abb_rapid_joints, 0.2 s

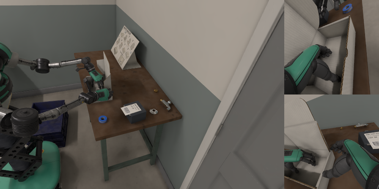R joints 93 45 -103 86 91 -12 60, 640 -61 993, 8 79 -61, 100 -5 7, 78, tips 15 0 124, 22 90 126, 4 94 125, -13 95 122, -27 92 108. L joints 56 20 -33 68 60 -74 -34, 624 112 904, 0 -1 -100, -57 82 -1, 82, tips 15 0 126, 21 -99 125, 4 -95 127, -13 -100 121, -27 -98 105. Torso joints 274. Base. Camera 489 -1038 1771, 32 71 -63, 93 -35 8
T_ROB_R: MoveAbsJ [92.6,45.1,-102.5,86.4,91.2,-11.7,59.6], vmax, fine, tool0;
T_ROB_R: g_MoveTo 77.5;
T_ROB_R: Set_thumb [14.9,-0.1,124.4];
T_ROB_R: Set_index [21.9,90.4,126.1];
T_ROB_R: Set_middle [3.9,94.3,125.3];
T_ROB_R: Set_ring [-12.5,94.8,121.6];
T_ROB_R: Set_little [-26.6,91.9,108.1];
T_ROB_L: MoveAbsJ [56.0,20.1,-33.2,67.6,60.2,-74.3,-34.4], vmax, fine, tool0;
T_ROB_L: g_MoveTo 81.8;
T_ROB_L: Set_thumb [15.0,-0.5,125.9];
T_ROB_L: Set_index [21.0,-99.1,125.5];
T_ROB_L: Set_middle [4.3,-95.4,126.9];
T_ROB_L: Set_ring [-12.7,-99.8,121.4];
T_ROB_L: Set_little [-27.4,-98.4,105.5];
Set_torso [273.5];
Set_base [0.0,0.0,0.0];

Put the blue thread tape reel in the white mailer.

T_ROB_R: MoveAbsJ [95.5,47.8,-105.3,88.6,89.8,-13.0,52.7], vmax, fine, tool0;
T_ROB_R: g_MoveTo 78.7;
T_ROB_R: Set_thumb [14.9,0.2,124.4];
T_ROB_R: Set_index [20.9,93.4,125.1];
T_ROB_R: Set_middle [4.0,94.9,125.3];
T_ROB_R: Set_ring [-12.5,94.6,121.6];
T_ROB_R: Set_little [-27.6,95.3,106.5];
T_ROB_L: MoveAbsJ [58.3,21.0,-32.4,70.2,60.8,-78.2,-32.0], vmax, fine, tool0;
T_ROB_L: g_MoveTo 85.8;
T_ROB_L: Set_thumb [15.0,4.5,124.9];
T_ROB_L: Set_index [21.0,-99.0,125.5];
T_ROB_L: Set_middle [4.3,-97.4,125.9];
T_ROB_L: Set_ring [-12.7,-99.5,121.4];
T_ROB_L: Set_little [-27.8,-98.9,104.7];
Set_torso [276.5];
Set_base [0.1,0.0,0.0];
